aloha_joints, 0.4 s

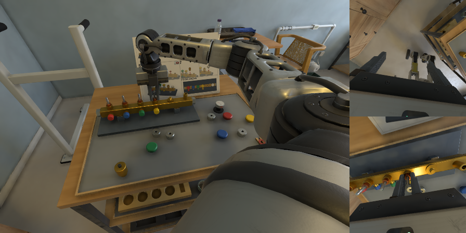R joints 78 57 -76 82 -97 92 -121, 495 -363 912, 0 0 -100, -57 -82 0, 15. L joints -25 125 38 116 122 -83 43, 364 275 1073, 0 0 -100, 0 -100 0, 110. Torso joints 392. Base. Head -47 43. Camera 97 -60 1270, 50 -53 -69, -73 -69 0
[-0.437, 2.188, 0.665, 2.016, 2.129, -1.455, 0.746, 1.00, 1.356, 0.999, -1.334, 1.430, -1.689, 1.610, -2.119, 0.14, 0.392, 0.000, 0.000, 0.000, -0.814, 0.756]

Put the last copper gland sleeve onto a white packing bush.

[-0.437, 2.189, 0.665, 2.016, 2.129, -1.455, 0.746, 1.00, 1.356, 0.999, -1.334, 1.431, -1.689, 1.611, -2.119, 0.26, 0.392, 0.000, 0.000, 0.000, -0.814, 0.756]
